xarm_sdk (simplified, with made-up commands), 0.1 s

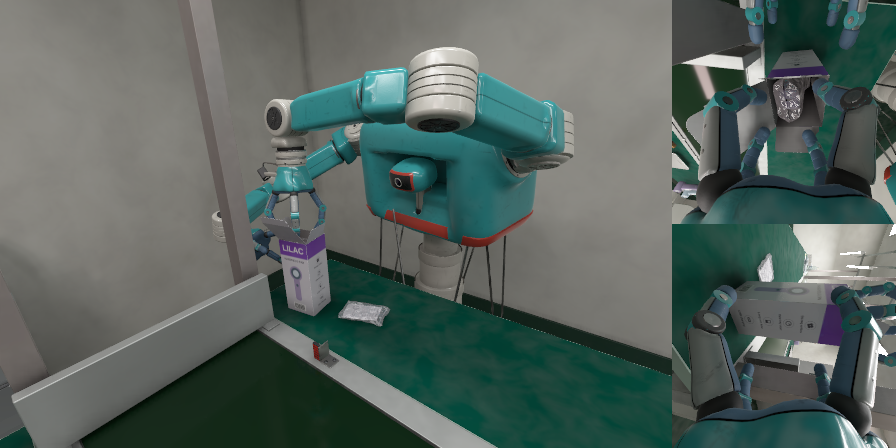R 481 -78 92, -24 95 -21, 65 32 69, 122, tips 0 -68 123, 67 0 123, 0 67 123, -67 0 123. L 471 6 193, 9 6 -99, -47 -88 -9, 67, tips 0 47 123, 33 0 122, 0 -33 122, -42 0 124. Base. Camera 769 593 435, -53 -78 -35, -81 58 -7
right.set_servo_cartesian([480.9, -78.5, 92.4, 107.1, -44.1, -177.9])
right.set_gripper_position(821)
right.move_thumb(0.0, -67.8, 123.4)
right.move_index(67.4, 0.0, 123.4)
right.move_middle(0.0, 67.4, 123.4)
right.move_ring(-67.4, 0.0, 123.4)
left.set_servo_cartesian([470.7, 5.7, 192.8, -174.8, -2.8, -28.7])
left.set_gripper_position(454)
left.move_thumb(0.0, 47.5, 123.2)
left.move_index(32.8, 0.0, 121.9)
left.move_middle(0.0, -33.3, 121.8)
left.move_ring(-42.3, 0.0, 123.7)
base.move(0.0, 0.0, 0.0)

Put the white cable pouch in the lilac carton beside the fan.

right.set_servo_cartesian([480.8, -78.5, 92.5, 107.1, -44.1, -177.9])
right.set_gripper_position(820)
right.move_thumb(0.0, -68.1, 123.5)
right.move_index(67.7, 0.0, 123.3)
right.move_middle(0.0, 67.7, 123.3)
right.move_ring(-67.7, 0.0, 123.3)
left.set_servo_cartesian([464.2, 7.8, 214.3, -175.0, -3.2, -26.7])
left.set_gripper_position(492)
left.move_thumb(0.0, 43.5, 123.2)
left.move_index(41.8, 0.0, 122.8)
left.move_middle(0.0, -42.3, 122.8)
left.move_ring(-42.3, 0.0, 122.7)
